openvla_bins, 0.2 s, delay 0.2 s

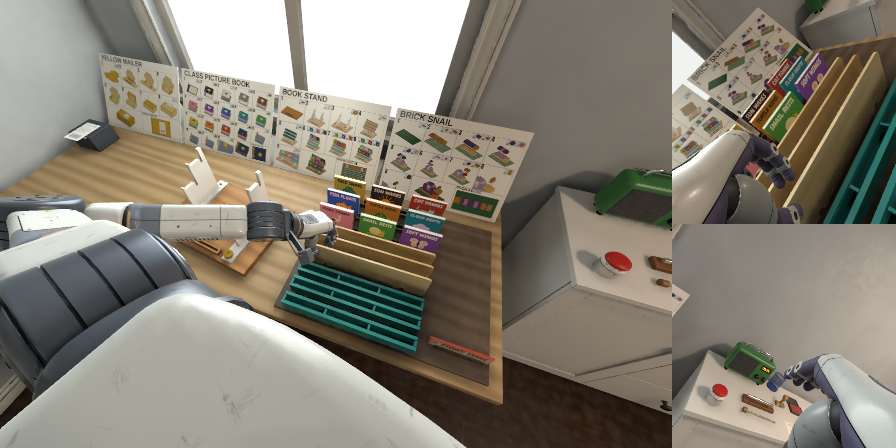R 594 191 324, 32 18 93, 50 -86 0, 96, tips 15 -12 123, 21 106 124, 4 106 125, -13 107 122, -28 104 102. L -35 57 713, 7 57 82, -76 57 -33, 22, tips 15 -28 125, 23 -65 125, 6 -65 126, -10 -40 66, -21 -39 59. Base. Head 37 52. Camera 751, 0 -61 -79

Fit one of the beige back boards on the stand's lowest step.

128 128 128 128 128 128 255 128 128 128 128 128 128 128 128 128 128 128 128 128 128 128 152 129 124 129 113 104 59 128 128 128 128 128 128 128 128 128 128 128 128 128 128 128 128 128 128 128 128
